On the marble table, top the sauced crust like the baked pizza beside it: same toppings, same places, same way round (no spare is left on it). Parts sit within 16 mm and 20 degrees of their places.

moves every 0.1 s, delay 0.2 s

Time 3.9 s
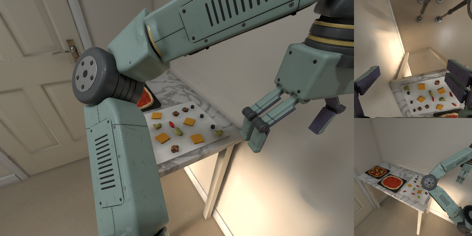C537 R548547303500600500402500479120e471529321 E488538

hold
E510504
E535512
E565522
E588530
E590531
E569524
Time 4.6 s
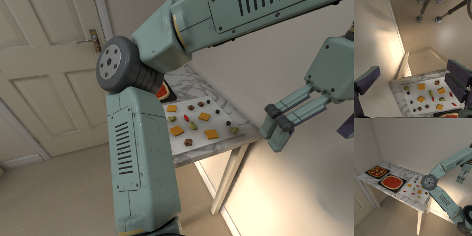C541 R561545293500600500400500499120e489528326 E499542

hold
hold
hold
hold
hold
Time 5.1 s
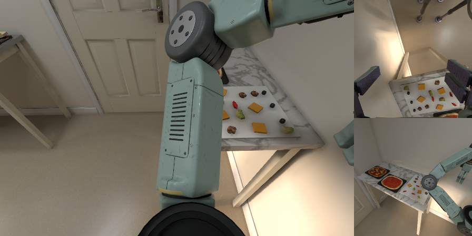C546 R573544278500600500403500523120e512527327 E513547

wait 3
B500502498
B501505496
B502507495
B502509494
B503511492
B503514489
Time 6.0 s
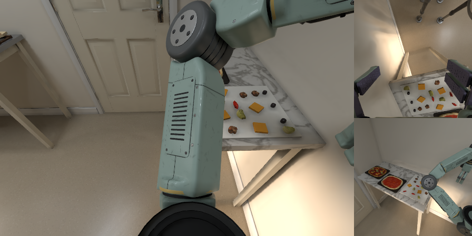C546 R573544278500600500403500523120e512527327 E513547

B504516487
B504518486
B505519485
B505521484
B505524482
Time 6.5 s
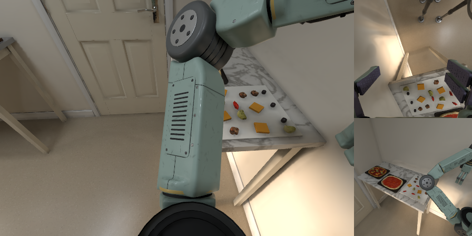C546 R573544278500600500403500523120e512527328 E513547

B506526480
B507528478
B507529477
B508531476
B508533475
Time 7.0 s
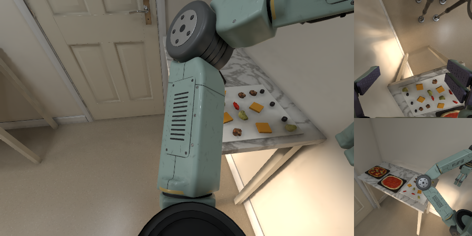C546 R573544278500600500403500523120e512527328 E513547

B509535474
B509536472
B509537471
B509538470
B510540469
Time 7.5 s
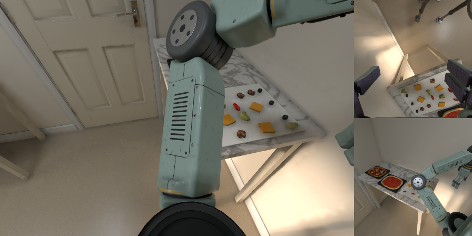C546 R573544278500600500403500523120e512527328 E513547

B510541468
B511542468
B511544466
B512545466
B512545465
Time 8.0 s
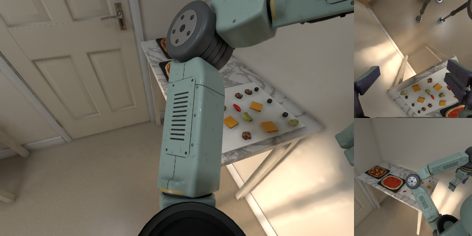C546 R573544278500600500403500523120e511527328 E513547

B512546464
B511546464
B512547464
B512548463
B513548462
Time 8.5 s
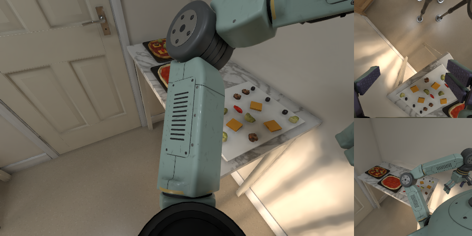C546 R573544278500600500403500523120e511527328 E513547

B512548463
B512548463
B512548463
B513548462
B512547464
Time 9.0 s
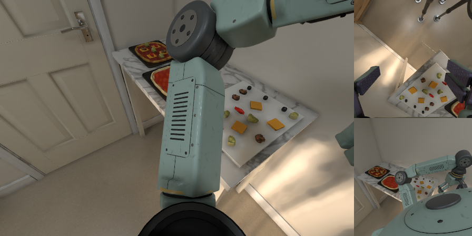C546 R573544278500600500403500523120e511527328 E513547

B512547464
B512547464
B512547463
B511545465
B511545465
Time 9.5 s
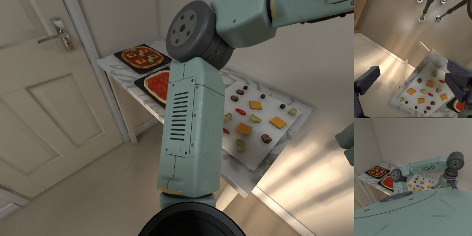C546 R573544278500600500403500523120e512527328 E513547

B512545465
B512544466
B511542468
B510541468
B509539469
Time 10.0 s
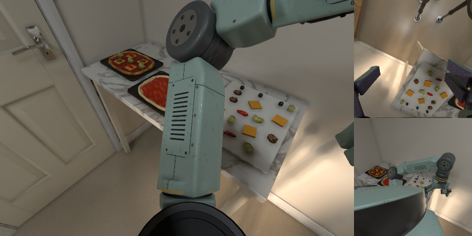C546 R573544278500600500403500523120e511527328 E513547

B510539470
B509537472
B509537472
B508535473
B508534474
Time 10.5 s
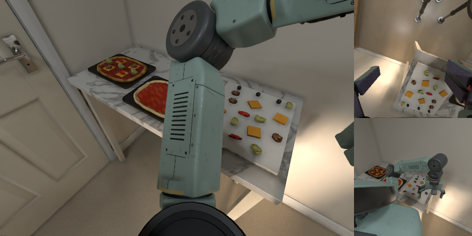C546 R573544278500600500403500523120e512527328 E513547

B508531476
B508529478
B507527478
B506526480
B505524482
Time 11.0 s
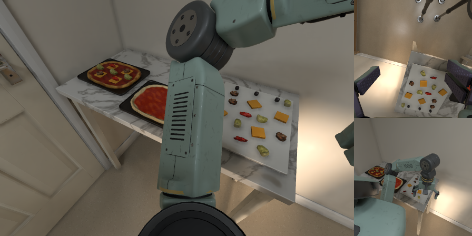C546 R573544278500600500403500523120e512527328 E513547

B505522483
B505519485
B504517486
B503515488
B503514490
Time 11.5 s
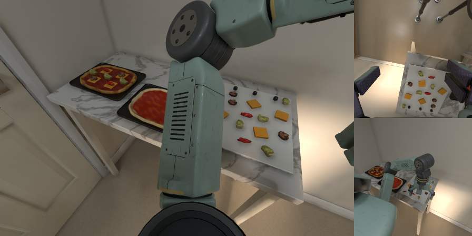C546 R573544278500600500403500523120e512527327 E513547

B503511492
B502509494
B501506495
B501504496
hold
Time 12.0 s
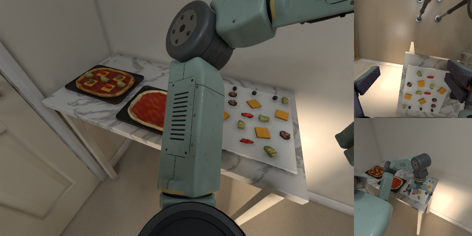C546 R573544278500600500403500523120e512527327 E513547

hold
hold
hold
R500508510500499500460
R500517521500499500460
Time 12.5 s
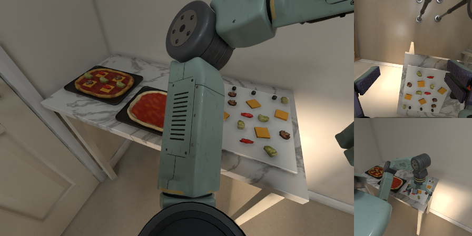C546 R573544278500600500403500523120e512527327 E513547

R500525533500498500460
R500528540500498500460e480523513
R500529543500498500460e470515508
R500529544500498500460e470511504
R500528544500498500464e470507501
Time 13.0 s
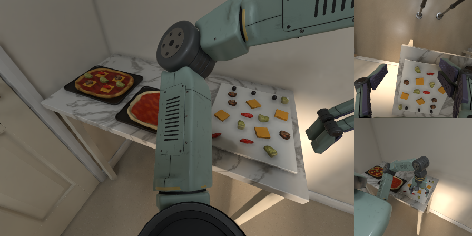C546 R574556294500600499402500520090e503537333 E513547

R500529545501498500500e475510502
R500528543501497500500e478507500
R501530543e480506499
R500531542501498499500e484510501
R500533540501498499500
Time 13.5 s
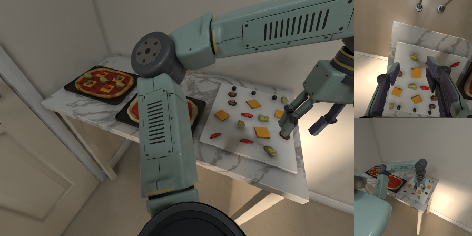C546 R574571317499600499401500516054e491541334 E513547

R500536536500497500500
R501539532e492513503
R501536522501498500500e491503499
R500528511e493501499
R500515504
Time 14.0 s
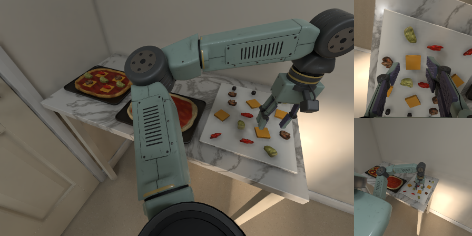C546 R574590335499600499401499512054e486548335 E513547

R500505501
hold
hold
R501512500
R501523500
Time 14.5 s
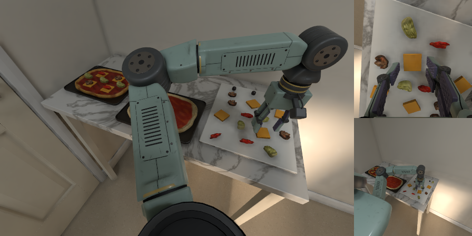C546 R574595336500600500401500512054e485549336 E513547

R501519500
R500506500500499499500
hold
R500500500500500500500
R500501500500500500486
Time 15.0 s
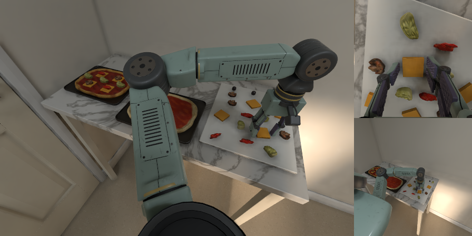C546 R574601336500600500401500511054e484552336 E513547

R500500500500500500500
hold
hold
R500498500
R500487500
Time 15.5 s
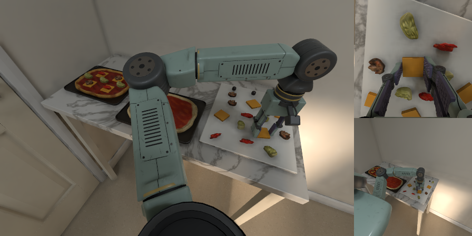C546 R574601336500600500401500511041e484552336 E513547

R497476502
R484472508500501500500
R469476515500503500500
R457484520500504500500
R454493521500505501500e462503486
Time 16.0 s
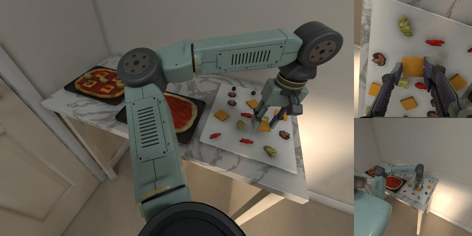C546 R568590339501600500401500513041e479549334 E513547

R454498522500506501500e461494480
R453499522500506501500e462495479
R451500523500505500500e464503480
R453501522500505500500e468501479
R454501522500505500500e472494477
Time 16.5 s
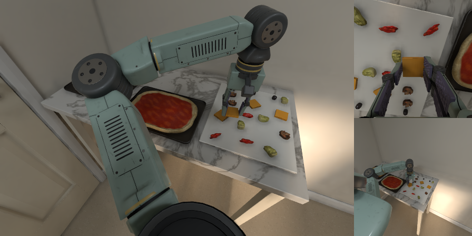C546 R543588351500600500403500523041e459549325 E513547

R454499522500505501500e474497479
R453500522500506501500
R454502522500506500500e479508484
R453506522500505500500e480498479
R456510520501504501500e483497481
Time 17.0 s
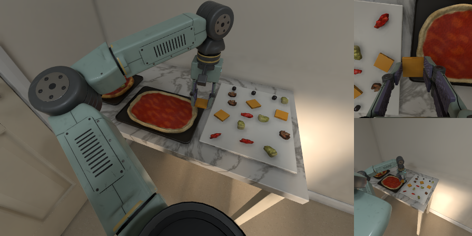C546 R519589362501600500405501533041e445550314 E513547

R466514516501504501500e487504488
R478517510
R489513505500502500500
hold
hold
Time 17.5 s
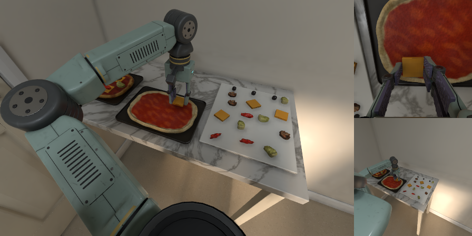C546 R503596369501600500408501538041e439552308 E513547

hold
hold
R500506500500500501500
R500511500
R500511500
R500507500
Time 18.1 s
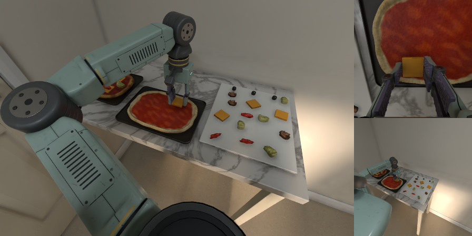C546 R503597369500600500408500539041e439553309 E513547

hold
hold
hold
R500500500500500500509
hold
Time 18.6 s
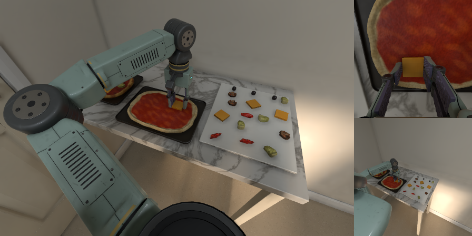C546 R503600369500600500408500539041e438554309 E513547

R500499500
R500496500
R501486501
R505477502
R520475507500502500500
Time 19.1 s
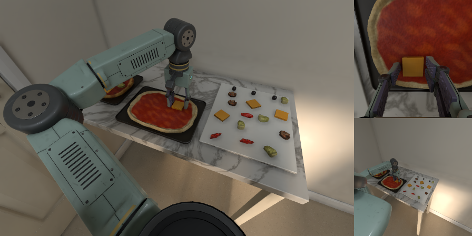C546 R503599369500600500408500538051e439553309 E513547

R537479512500504500500
R549487516500506500500
R552495516500507500500
R551500516500507500500
R552500516501507500500
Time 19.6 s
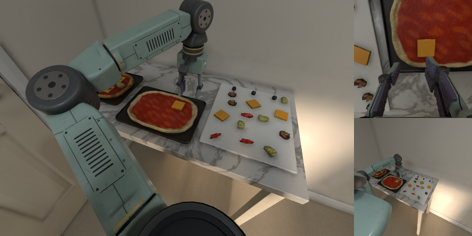C546 R519589375500600500410500544051e454548320 E513547

R553500517501507499500
R552501517501507499500
R551505517500507500500
R548509515501506500500
R539515512501505500500
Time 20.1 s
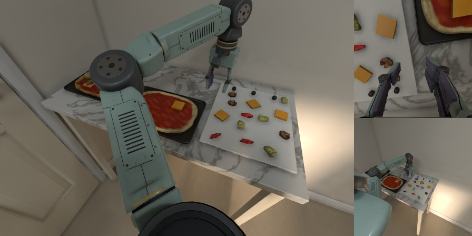C546 R546589383500600500417500555051e478548333 E513547

R526517509501504499500
R513513505
hold
hold
R499500500500500500500
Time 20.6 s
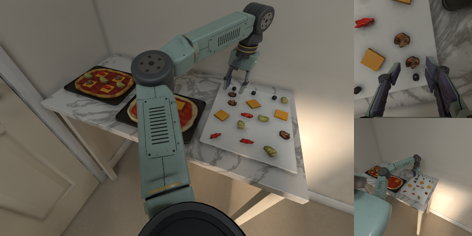C546 R561595388500600500421500561051e488551337 E513547

R500500500
hold
R500501500500500500493
R500511500500501500500
R500520501500502500500
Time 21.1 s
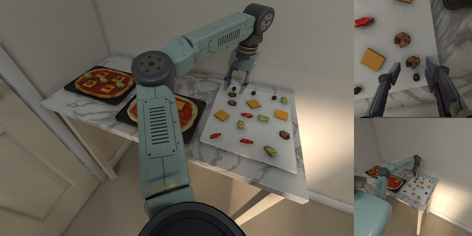C546 R561595388500600500421500561050e488551337 E513547

R500516501500502500500
hold
hold
hold
R500500500
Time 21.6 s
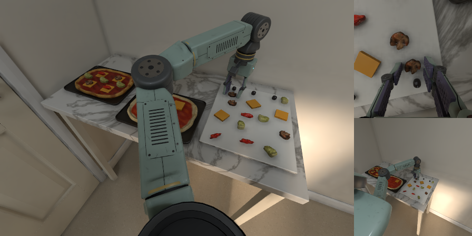C546 R561600388500600500422500563044e487554338 E513547

hold
hold
R500500500500500500481
hold
hold
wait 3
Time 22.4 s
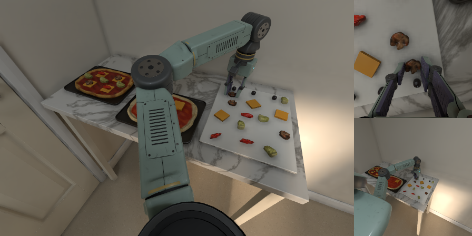C546 R561600388500600500422500563030e487554338 E513547

hold
hold
R500496500
R500489500
R498482499500493500500
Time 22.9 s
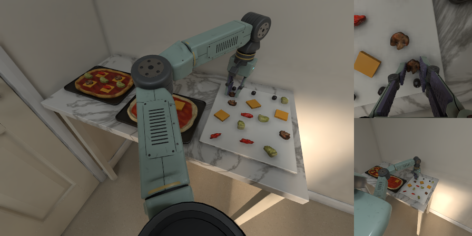C546 R561600388500600500422500563026e487554338 E513547

R493477498500481500500
R486479496500469500500
R479484494500460500500
R474490492500455500500e476485488
R472494491500455500500e474485486
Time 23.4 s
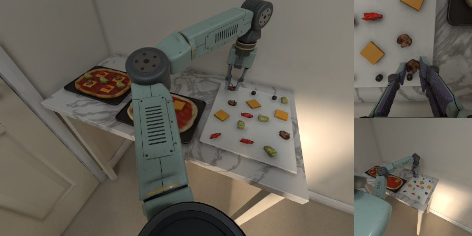C546 R556590386500600500404500527026e484548335 E513547

R472497491500455500500
R471499491499455500500
R471500491499455500500
R471500491499453500500
R472500491500454500500e476499487
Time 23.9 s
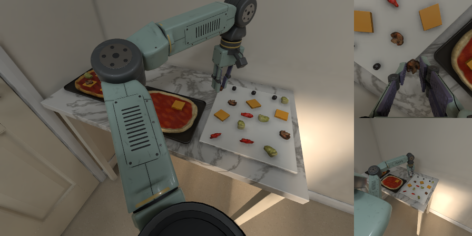C546 R541588382500600500414500449026e470541327 E513547

R472500492500454500500e476501487
R471500492500453500500e476501486
R472499491500455500500e478503487
R471500491500454500500e478501485
R471501491499455500500e480496482
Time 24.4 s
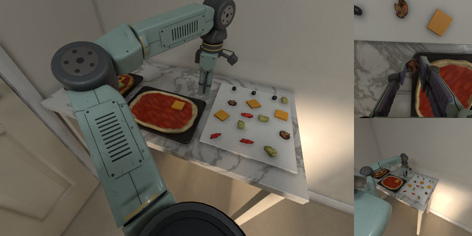C546 R526588377500600501480501402026e457541320 E513547

R472500491499455500500e480502484
R472501491500455500500e480503484
R471504492500454500500
R472506492500457500500e482500481
R476509492499462500500e483509487
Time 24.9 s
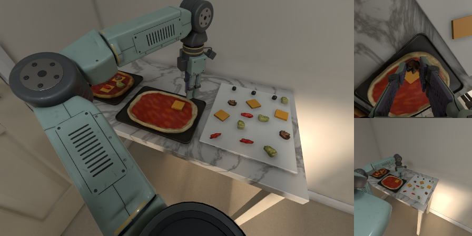C546 R511589372500600501558500418026e446541310 E513547

R482510494499470500500e487508490
R489508497499480501500e493502493
R495504499500490501500
hold
hold
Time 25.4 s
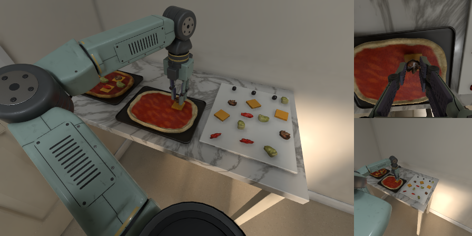C546 R503593370500600500588500453026e441542305 E513547

hold
R500506499
R500511499
R500511500
R500507501
hold
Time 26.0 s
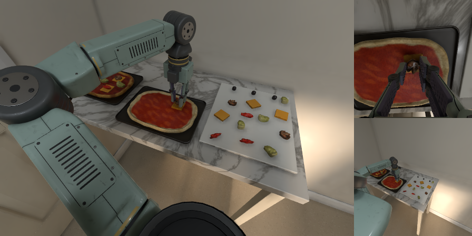C546 R503596370500600500589500453026e440544305 E513547

R500501500
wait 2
R500500500500500500515
hold
R500499500
R500496500
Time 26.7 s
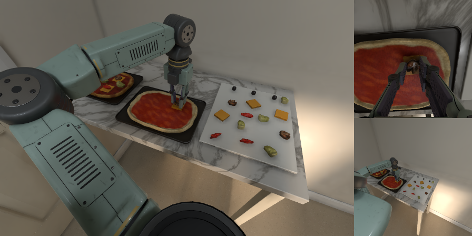C546 R503597370500600500588500453029e440544306 E513547

R501487499
R506479497
R522479490500499499500
R538486483500497500500e513496512
R548493479500495500500e516503519
